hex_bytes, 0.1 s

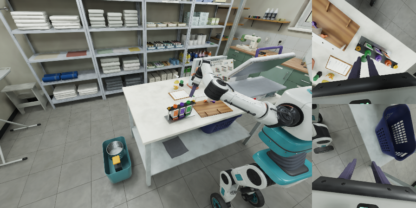R 1112 882 800, -16 93 33, 18 -31 94, 60. L 296 558 859, -12 99 10, -47 3 -88, 22. Base. Camera 1610, 2 61 79, 100 -3 0

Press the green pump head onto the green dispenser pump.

8008008008008008008867E383D81280A7F4896FF1800800800
